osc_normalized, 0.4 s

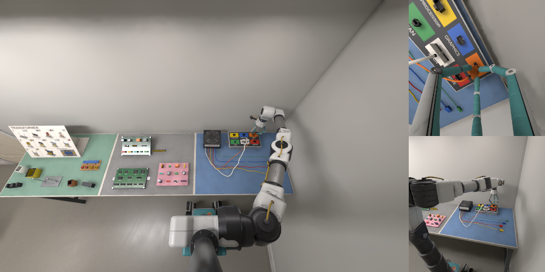R 699 -444 95, 4 0 -100, 50 -87 2, 22, tips 0 -21 199, 10 6 198, -17 10 199. Base. Camera 43 -11 1199, 49 0 -87, -1 -100 -1

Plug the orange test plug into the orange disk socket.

[-0.006, 0.009, -0.028, 0.071, 0.029, -0.001, 0.92, 0.000, 0.000, 0.000, 0.000, 0.000, 0.000, 0.000, 0.000, 0.000, 0.000, 0.000, 0.000]
